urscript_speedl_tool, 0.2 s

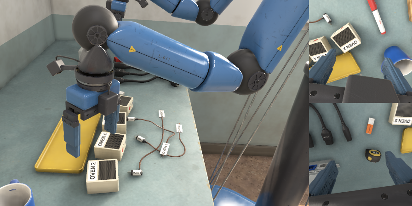R -131 285 1004, -14 99 -2, 3 -2 -100, 94. L -106 342 437, -7 100 -1, -56 -5 -83, 94. Camera 1368, 3 50 87, 100 -6 0

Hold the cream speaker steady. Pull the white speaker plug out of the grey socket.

speedl(in_tool([-0.001, -0.001, 0.002, 0.00, 0.00, 0.00]), a=5) # right
rq_move(0) # right
speedl(in_tool([-0.002, 0.000, 0.002, 0.00, 0.00, 0.00]), a=5) # left
rq_move(109) # left
